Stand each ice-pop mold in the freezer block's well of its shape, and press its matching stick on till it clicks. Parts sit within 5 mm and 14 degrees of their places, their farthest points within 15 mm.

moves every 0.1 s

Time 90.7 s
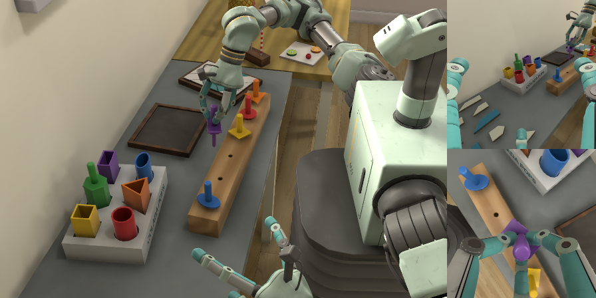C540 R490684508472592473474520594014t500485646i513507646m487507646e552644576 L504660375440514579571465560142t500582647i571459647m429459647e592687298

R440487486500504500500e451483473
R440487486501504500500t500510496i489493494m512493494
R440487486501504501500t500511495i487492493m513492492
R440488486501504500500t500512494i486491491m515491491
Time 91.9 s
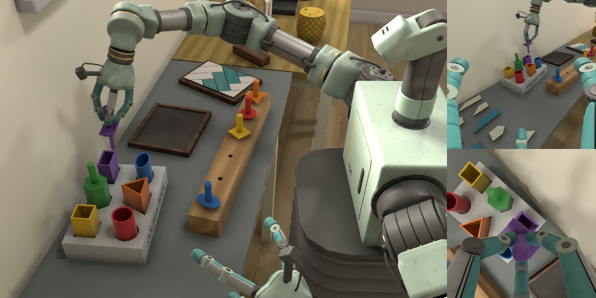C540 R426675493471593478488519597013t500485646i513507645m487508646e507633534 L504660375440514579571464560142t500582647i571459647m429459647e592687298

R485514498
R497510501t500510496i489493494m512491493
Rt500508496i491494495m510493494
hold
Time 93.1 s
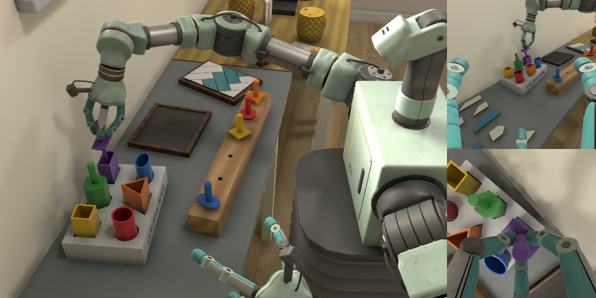C540 R422686493472594480489517598014t500485646i513507646m487507646e504639531 L504660375440514579571464560142t500582647i571459647m429459647e592687298

R502532502
R502525501
R502519500
R502515501
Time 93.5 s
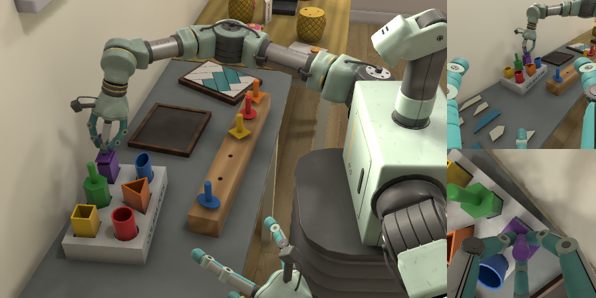C540 R422696493472594480489517598014t500485646i513507646m487507646e504644532 L504660375440514579571465560142t500582647i571459647m429459647e592687298

R502515501i492493495
R501517502
R501522503t500510496i491493495m510493494
R501527504t500511495i489493494m511492494
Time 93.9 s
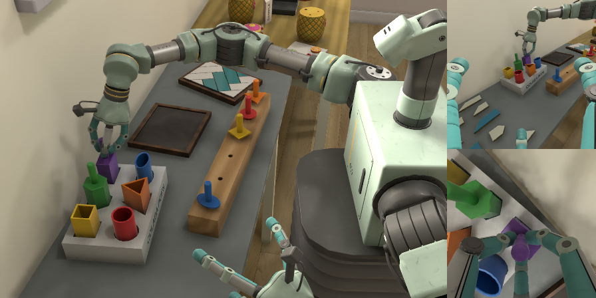C540 R422699493471593480489518598013t500485646i514506645m488506645e504647533 L505660374440514579571465560142t500582647i571459647m429459647e592687298

R501530504t500512495i485494493m513493493
R501530504m514493493
R500528504i484494493
R500523503
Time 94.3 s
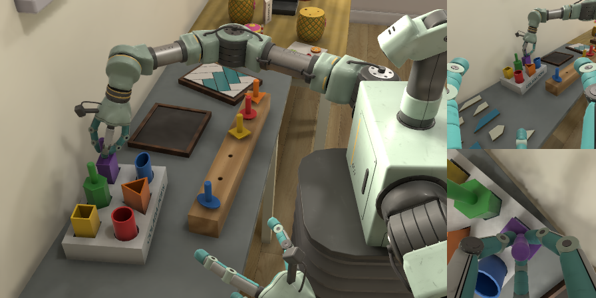C540 R422700493469593479489518598013t500484646i514505645m489506644e504648534 L506660374440514579571465560142t500582647i571459647m429459647e592686297

R500516502
R501510501
R501505500
R501505500
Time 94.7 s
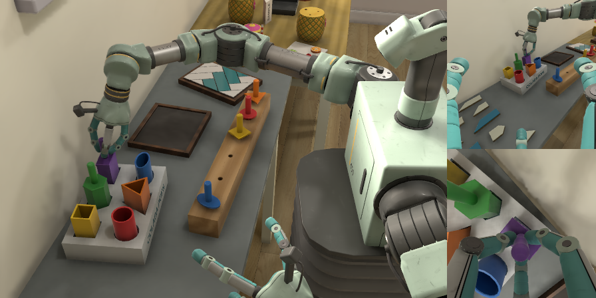C540 R422699493471593479489518598013t500484646i514505645m489506645e504647533 L505660375440514579571465560142t500582647i571459647m429459647e592686297

hold
hold
R502506501
hold
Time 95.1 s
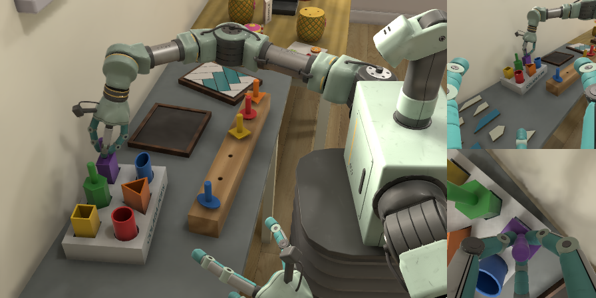C540 R422699493471594480489518598013t500485646i513506645m488507645e504646533 L505660375440514579571465560142t500582647i571459647m429459647e592687298

Rt500509496i488494494m511494494
R502502501t500503498i496498498m504498498
R502498501t500499500i501500500m499500500
R502496501t500498500i502501500m498501500
R501494501t500497500i502502500m497502500
R502490501t500496500i503502500m497502500
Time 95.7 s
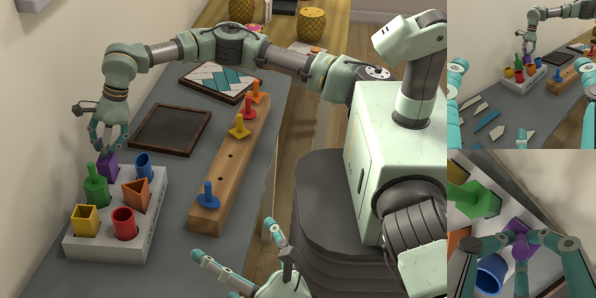C540 R422698493472594480489517598018t500482646i516507645m486508645e504646533 L504660375440514579571464560142t500582647i571459647m429459647e592687298

R502483500t500492500i507505501m492505501
R502470500
R504459502i505504501m494504501
R514459509501501501500m496502501
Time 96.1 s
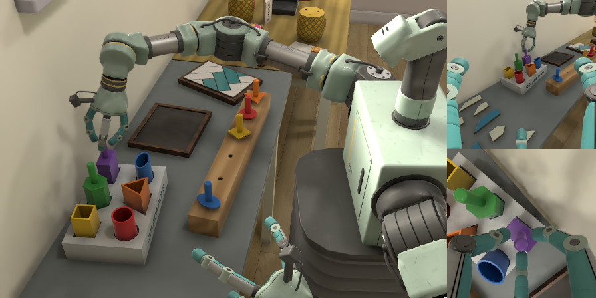C540 R422690493472594480489517598034t500474646i522512646m479512646e504641532 L504660375440514579571465560142t500582647i571459647m429459647e592687298

R527467517501501502500
R540482527501502502500i501501500
R549494533501501503500
R553503535501501502500
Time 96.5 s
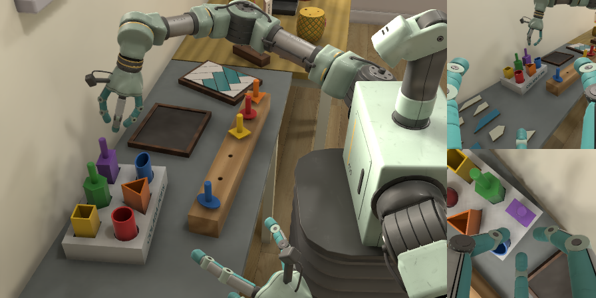C540 R434682501469593482491516598037t500474646i523513646m477513647e513636545 L504660375440514579571464560142t500582647i571459647m429459647e592687298

R555505535501501502500
R554505534501502502500
R554505534501502502500
R554505534501501502500
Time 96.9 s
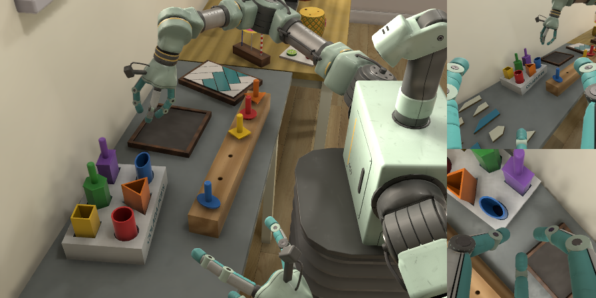C540 R452684513465593484492514599037t500474646i523513646m477513647e530638562 L504660375440514579571465560142t500582647i571459647m429459647e592687298

R555505534501501502500
R555506535501501502500
R554506535501502502500
R554505535501502502500
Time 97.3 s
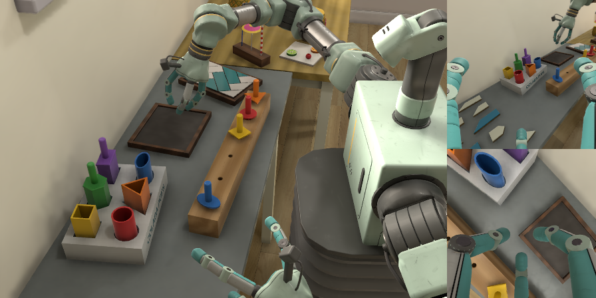C540 R471686525462592486493512599037t500474646i523513646m477513647e549643575 L505660375440514579571465560142t500582647i571459647m429459647e592687298

R554505534501501502500
R554505533501501502500
R553505534502501502500
R553505534
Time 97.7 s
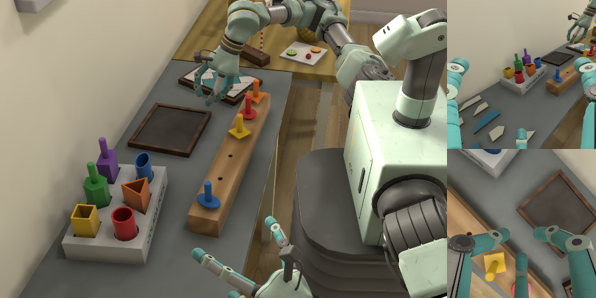C540 R490688537459591488494511599037t500474646i523513646m477513647e571650582 L505660375440514579571465560142t500582647i571459647m429459647e592687298

R554505534501502502500
R554505534501502502500
R554505533501502502500e566529495
R550506531502501502500
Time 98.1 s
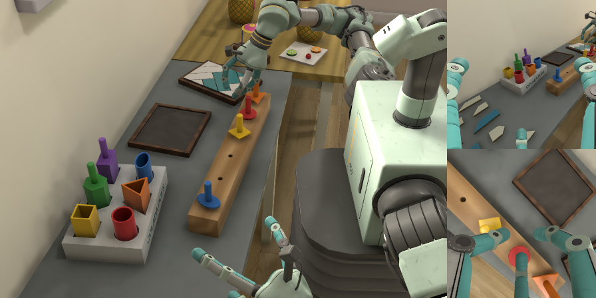C540 R509690549457589490496509599037t500474646i523513646m477513647e595659582 L505660375440514579571465560142t500582647i571459647m429459647e592687298

R545507527
R532508520501501501500
R520509512
R509506505
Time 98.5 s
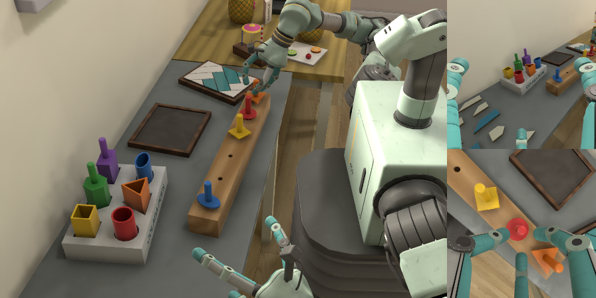C540 R521693557455589491497508600037t500474646i523513646m477513647e611666578 L505660375440514579571465560142t500582647i571459647m429459647e592687297

hold
R501500500
hold
hold
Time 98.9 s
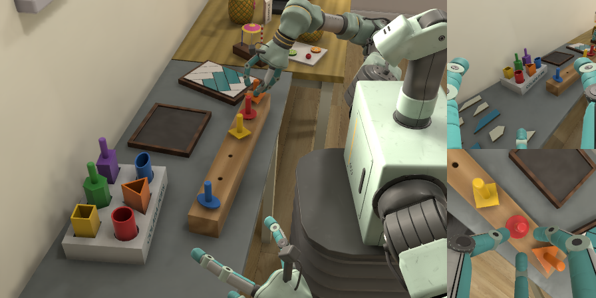C540 R522695558455589491497508600037t500474646i523513646m477513647e612666578 L504660375440514579571465560142t500582647i571459647m429459647e592687297

R499503498500500501500
R496509497500500502500
R493516497
R493522497e499506500
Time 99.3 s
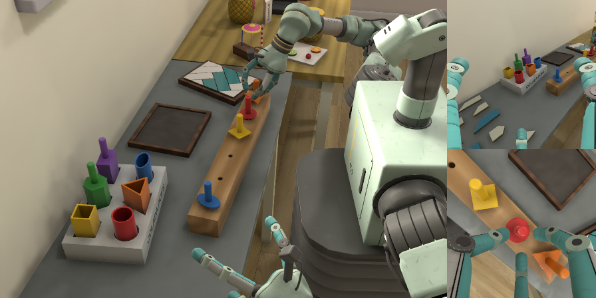C540 R520698557454588492497508600037t500474646i523513646m477513647e612667578 L504660375440514579571465560142t500582647i571459647m429459647e592687297

R493525498e498506500
R493525498e498506500
R494521499
R496518498
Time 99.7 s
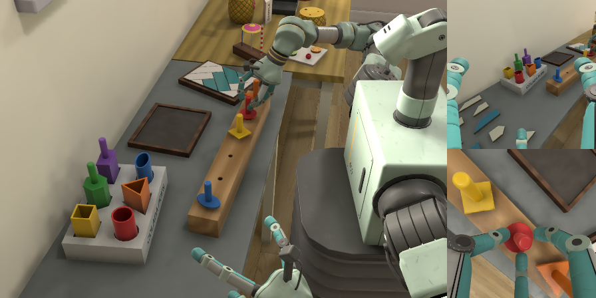C540 R517707557454588491497508600037t500474646i523513646m477513647e611668578 L504660375440514579571465560142t500582647i571459647m429459647e592686297

R498510499
R500504499
hold
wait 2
R501499500t500504501i496498500m505497500
